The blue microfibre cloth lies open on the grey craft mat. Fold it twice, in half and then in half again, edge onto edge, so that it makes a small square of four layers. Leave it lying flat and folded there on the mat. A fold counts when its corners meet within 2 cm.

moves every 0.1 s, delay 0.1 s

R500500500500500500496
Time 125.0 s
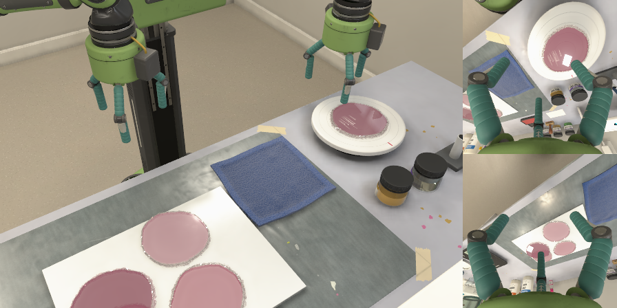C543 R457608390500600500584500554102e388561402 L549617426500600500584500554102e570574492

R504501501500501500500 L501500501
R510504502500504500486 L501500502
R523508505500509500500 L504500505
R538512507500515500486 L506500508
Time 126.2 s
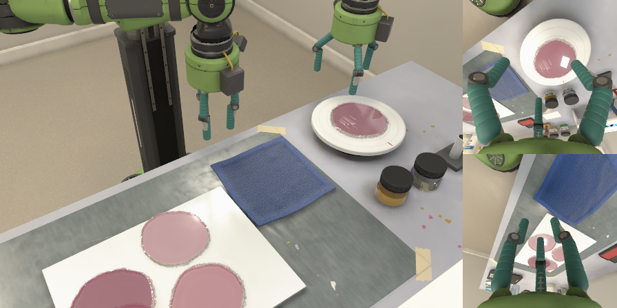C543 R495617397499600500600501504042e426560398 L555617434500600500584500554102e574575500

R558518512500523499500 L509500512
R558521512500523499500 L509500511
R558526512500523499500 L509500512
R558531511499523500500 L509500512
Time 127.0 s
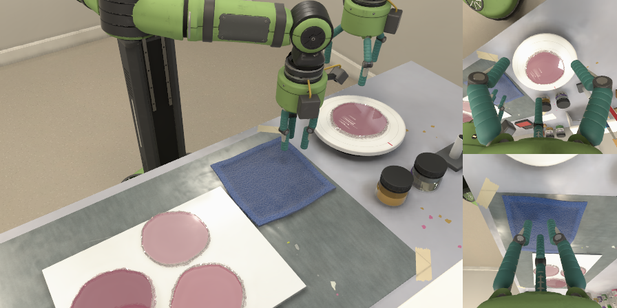C543 R529633404499600500591501458030e458569410 L561617441500600500584500554102e577575507

R516515502 L502500503
R507508501500503499500
R503503500
hold
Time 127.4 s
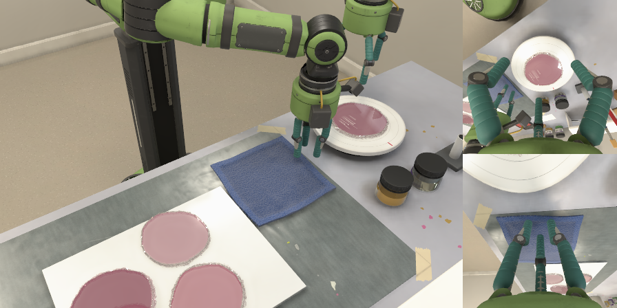C543 R535638405500600500588500452030e466574416 L561617442500600500584500554102e577575509

hold
R500501499
R499504499
R499509499
R498514498
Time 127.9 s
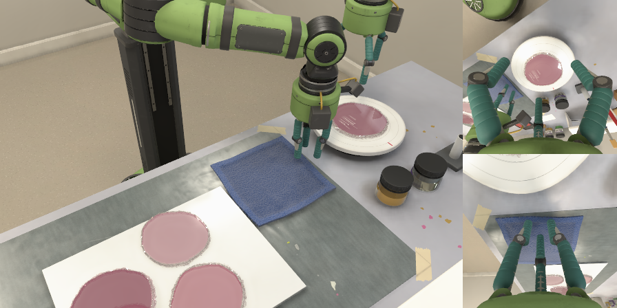C543 R535639405500600500587500451030e466574416 L561617442500600500584500554102e577575509

R498518499
R497518498500501500500
R498516499
hold
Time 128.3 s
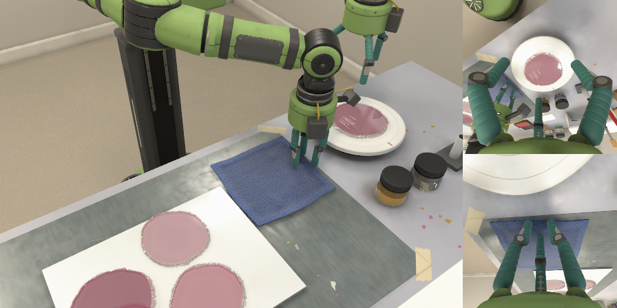C543 R534644404500600500587500451030e466577416 L561617442500600500584500554102e577575509

R499506500
hold
hold
R498505499500500500490
R497505498500500500490
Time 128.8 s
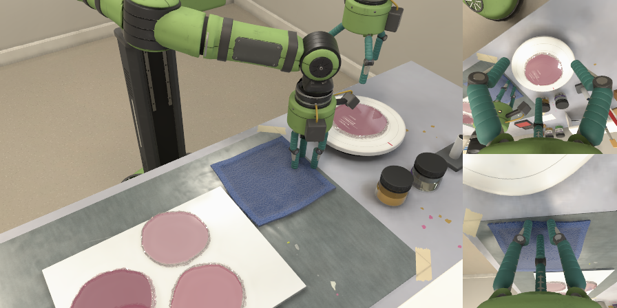C543 R534645404501600500587499451030e465578416 L561617443500600500584500554102e577575509

R496505498500500501490
R496505498501500501490
R496506498501500501491
R496505498501500500494
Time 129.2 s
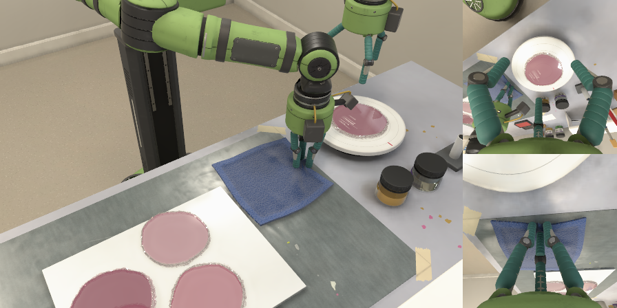C543 R533645404500600500587499451011e465578415 L561617443500600500584500554102e577575509

R496504498500500500495
R497501498
R496495497
R495488497
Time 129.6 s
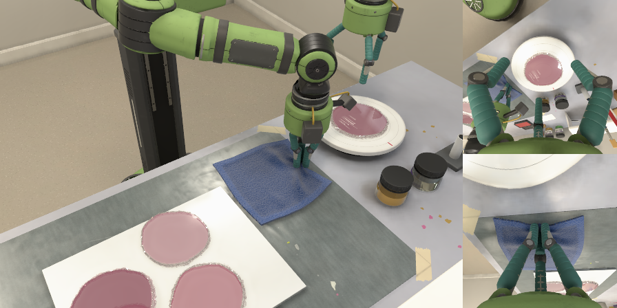C543 R532645404501600500587499451007e464577414 L561617443500600500584500554102e577575509

R494481497
R494477497
R494478497
R495483497
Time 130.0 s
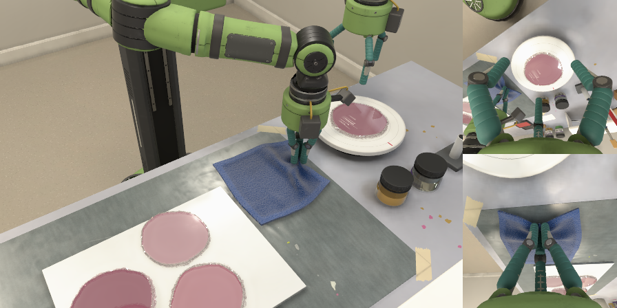C543 R530641402500600500587500451007e462575412 L561617442500600500584500554102e577575509

R497489498
hold
hold
hold
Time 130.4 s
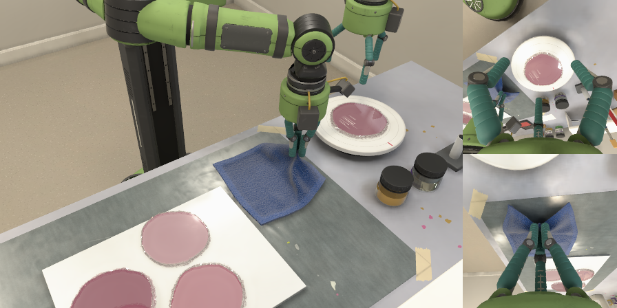C543 R529636402500600500587500451007e460572411 L561617442500600500584500554102e577575509

hold
R497496498
R493491496
R487485492
R482481489
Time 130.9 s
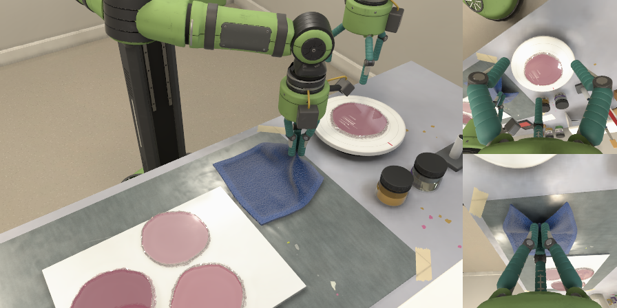C543 R529635401500600500587500451007e459571411 L561617442500600500584500554102e577575509

R477483486502500498500
R474488484503500495500
R473497483505500492500
R473505483507500489500
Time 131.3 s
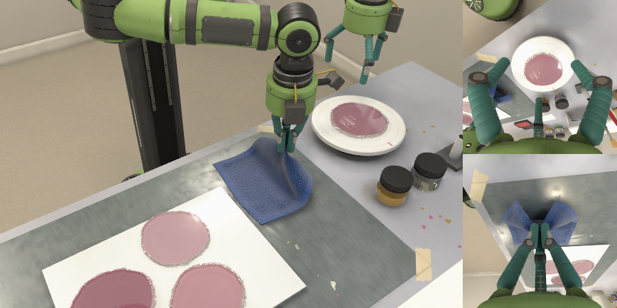C543 R522630397502600501587498451007e451568406 L561617442500600500584500554102e577575509

R475513485508500487500
R478518487509500486500
R483519490509500485500e457517488
R488517493509500485500e462519492
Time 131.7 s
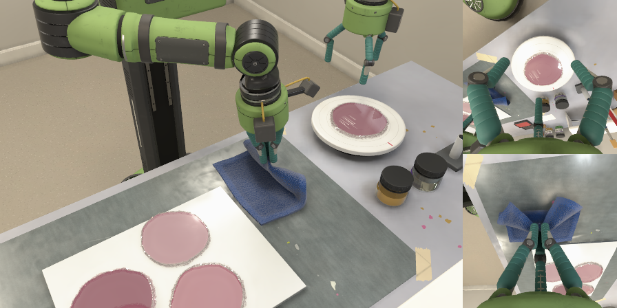C543 R514633392516598509586491450007e436572399 L561617442500600500584500554102e577575509

R493511496507500488500e473513495
hold
hold
hold
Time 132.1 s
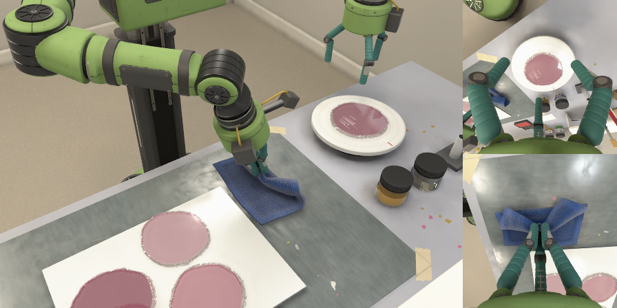C543 R511637390529594517584483449007e426577397 L561617442500600500584500554102e577575509

hold
hold
R500500500500501500500
R499500501501502501500
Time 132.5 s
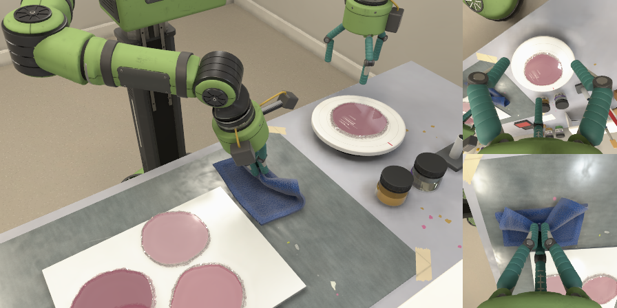C543 R510637390530594517584483449007e426577397 L561617442500600500584500554102e577575509

R499500502501503501500
R498500502501504501500
R498500502501504501500
R498500501501504500500
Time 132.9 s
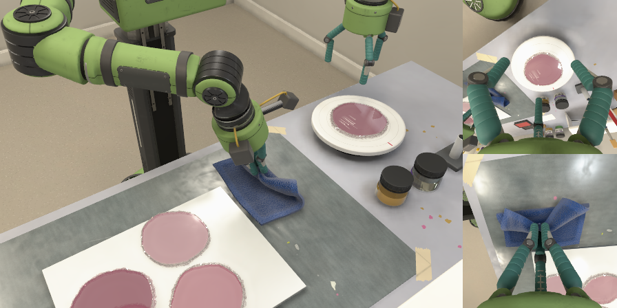C543 R510637391529594517583484446007e426577397 L561617442500600500584500554102e577575509

R499500501
hold
hold
hold
R500501501500501500500
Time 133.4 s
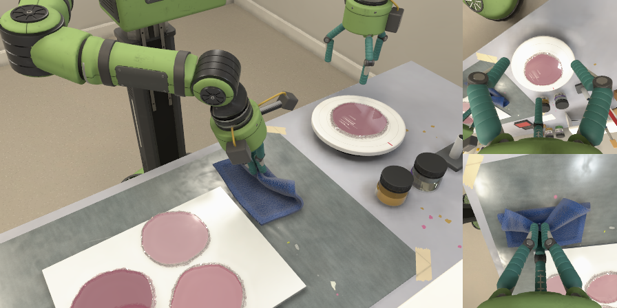C543 R510637391530594517581484444007e425577397 L561617442500600500584500554102e577575509

R500502501500501501521
R499504501500500501500
R499505500499498502540
R499506500497496503527
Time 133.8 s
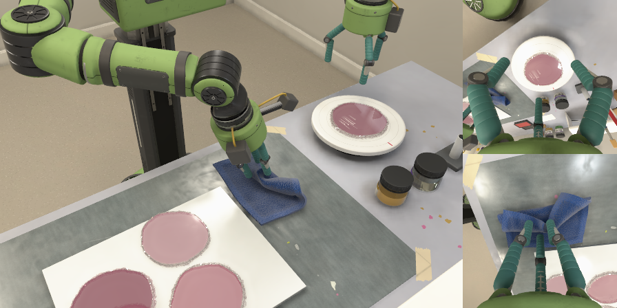C543 R510638391529594517581485443032e425577397 L561617442500600500584500554102e577575509

R500507500496495504540
R501507500495495505527
R501507500495496506500
R501507500495497507500
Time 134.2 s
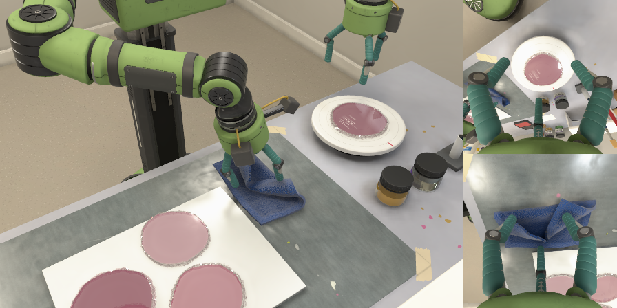C543 R510640391524596514584487448082e427577397 L561617442500600500584500554102e577575509

R501507500495499507500
R500506500495500508500
R499505499495500508500
R497504498495500508500
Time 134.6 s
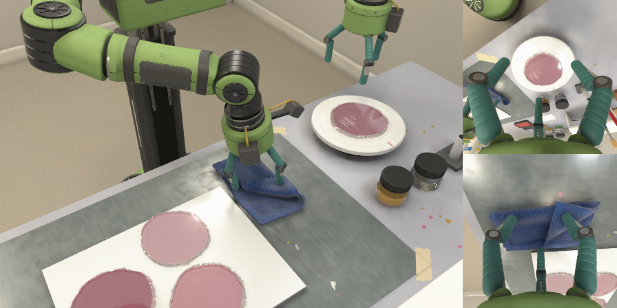C543 R510642391516598509586491450082e432576398 L561617442500600500584500554102e577575509

R494503497495500508500
R490503494495500508500
R485504492496500507500
R481503490496500507500
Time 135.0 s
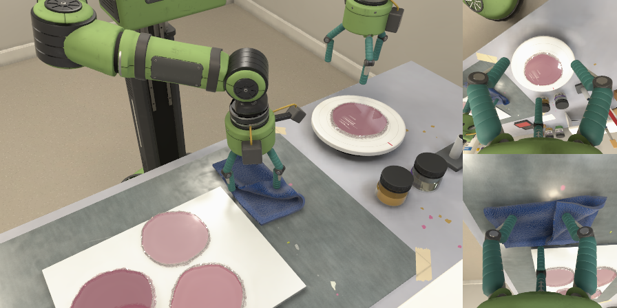C543 R508643390507600504587496451082e436575399 L561617442500600500584500554102e577575509

R477502488496500507500
R475501486496500507500
R475499486497500506500
R477496486498500504500
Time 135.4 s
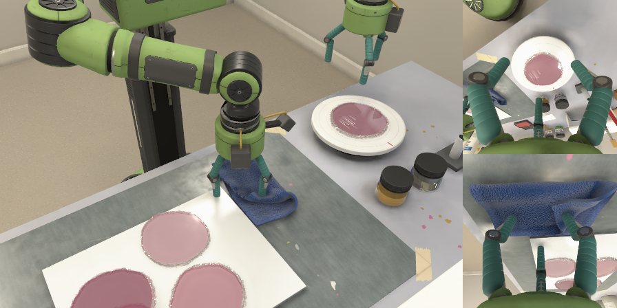C543 R501644386499600499587500451082e434574399 L561617442500600500584500554102e577575509

R478493486498500503494
R482490486
R486487488499500501489
R491484491
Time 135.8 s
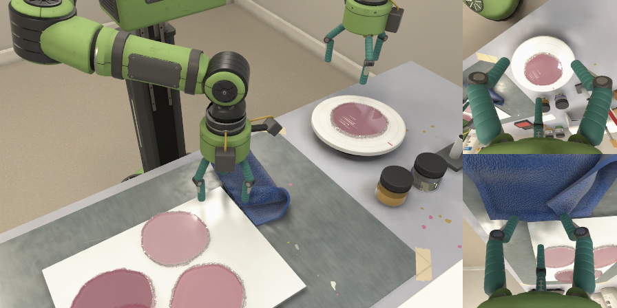C543 R494642382496600497587502451073e429572398 L561617442500600500584500554102e577575509

R495482495500500501494
R498482500
R501483505500500500495
R504486511500501500500
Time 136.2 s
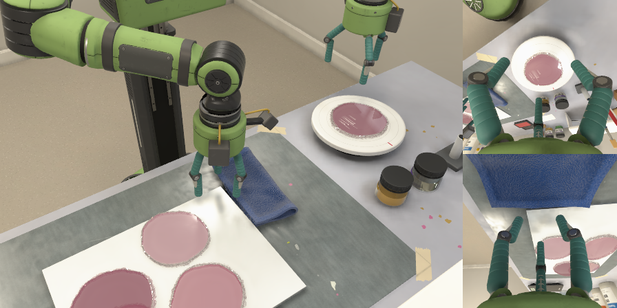C543 R492636380495600497587503451060e427569397 L561617442500600500584500554102e577575509

R506489517500502499495
R507494523500504499500
R508497528500507498495
R508500532499510498500
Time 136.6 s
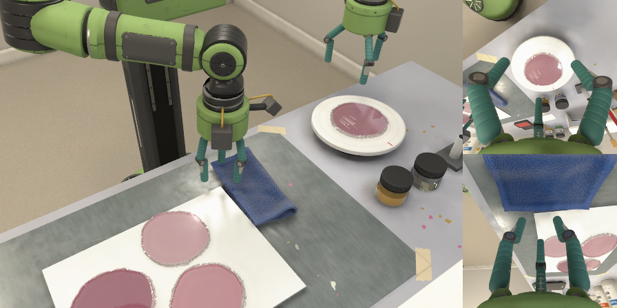C543 R494633386496600497586502448050e427567397 L561617442500600500584500554102e577575509

R509502534499513497495
R509504535499515497500
R509505534499517496495
R507505531499519496500e504497501
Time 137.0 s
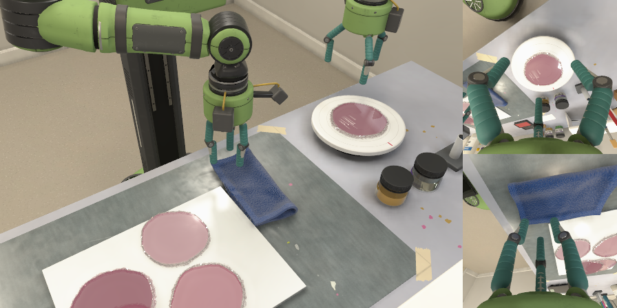C543 R497633397499600496577498436039e428567398 L561617442500600500584500554102e577575509

R506505527498521496495
R505504521498522495500
R503504515498522495500
R502503509499516496500
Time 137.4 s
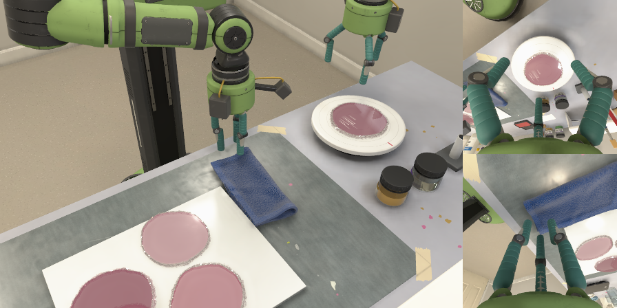C543 R499635405503600494560493420032e429566398 L561617442500600500584500554102e577575509

hold
hold
R500500500500501500500
hold
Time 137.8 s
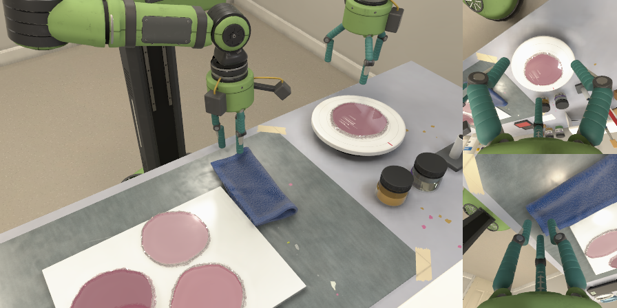C543 R499636407505600492551491414032e429566398 L561617442500600500584500554102e577575509

hold
R499505500500501500500
R499510500500502500500
R498518499500503501500
R498523499500503501500
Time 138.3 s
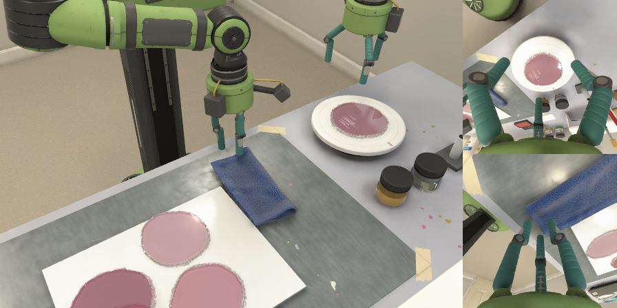C543 R499638407504600492549491413032e429568398 L561617442500600500584500554102e577575509

R498523499500503500500
R498519499500503500500
R498512499
hold
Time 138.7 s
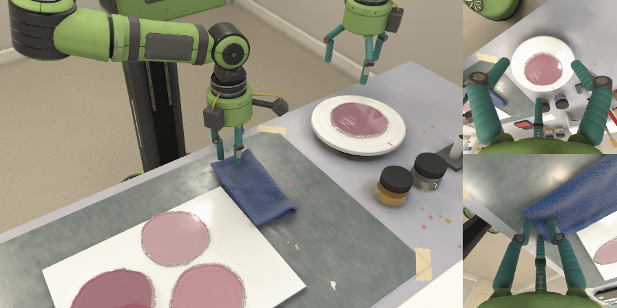C543 R498644406504600492546491412032e429571398 L561617442500600500584500554102e577575509

R499503500
hold
hold
R500503498500500501490
R500503497500500501490
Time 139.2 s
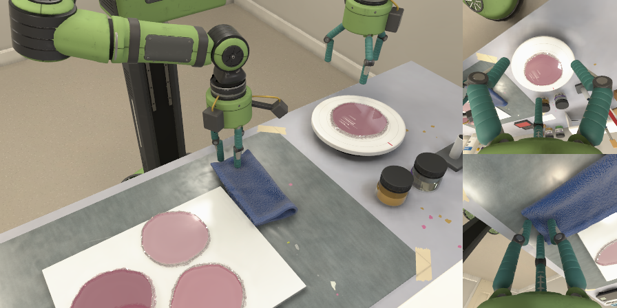C543 R498645407504600492546491412032e429571398 L561617442500600500584500554102e577575509

R501504496500500501490
R502504496500500500490
R502504495500500500490
R502504495500500500493
